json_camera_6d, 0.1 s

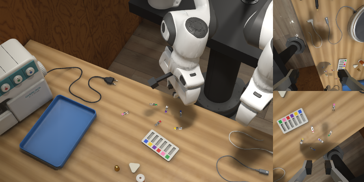R 126 -4 1211, -16 63 76, -41 -74 53, 26. L 354 52 1044, 3 56 83, -67 63 -40, 80. Camera 1141, -6 -56 -83
{"right": {"position": [0.126, -0.004, 1.211], "rotation": [-0.898, 0.223, -0.378, -0.408, -0.740, 0.534], "gripper": 0.026}, "left": {"position": [0.354, 0.052, 1.044], "rotation": [0.743, 0.538, -0.399, -0.669, 0.627, -0.400], "gripper": 0.080}}

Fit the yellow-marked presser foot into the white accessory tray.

{"right": {"position": [0.141, 0.033, 1.210], "rotation": [-0.937, 0.068, -0.343, -0.261, -0.790, 0.554], "gripper": 0.026}, "left": {"position": [0.354, 0.052, 1.044], "rotation": [0.743, 0.538, -0.398, -0.669, 0.627, -0.400], "gripper": 0.080}}
